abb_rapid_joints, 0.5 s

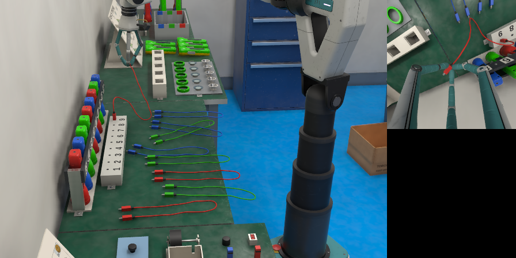R joints 83 92 -93 91 87 -76 -11, 406 -718 185, 7 -4 -100, 98 18 6, 6, tips 0 -14 199, 6 4 197, -6 4 197. Torso joints 451. Base. Camera 1041 1111 863, -41 -79 -45, -89 46 0
MoveAbsJ [83.2,92.5,-92.6,90.6,87.5,-76.1,-11.5], vmax, fine, tool0;
g_MoveTo 6.3;
Set_thumb [0.0,-13.9,198.9];
Set_index [6.0,4.0,197.3];
Set_middle [-6.2,4.3,197.3];
Set_torso [450.7];
Set_base [0.0,0.0,0.0];

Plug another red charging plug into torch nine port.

MoveAbsJ [82.8,104.8,-88.6,113.0,74.6,-66.5,-40.8], vmax, fine, tool0;
g_MoveTo 20.8;
Set_thumb [0.0,13.7,187.6];
Set_index [-7.8,-16.3,187.4];
Set_middle [6.8,-17.0,187.5];
Set_base [0.0,0.1,0.0];
